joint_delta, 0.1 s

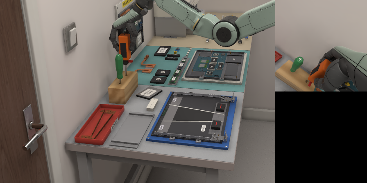R joints 38 55 64 9 -83 -13, 730 -444 190, 0 0 -100, 92 -39 0, 35, tips 20 29 148, 30 83 150, 8 83 150, -13 49 75. Torso joints 641. Base. Camera 883 1237 753, -11 -90 -42, -99 14 -5

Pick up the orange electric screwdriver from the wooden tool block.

R500499501500500500485t505544482i498475492m499476490r500500497 T527 B500500500
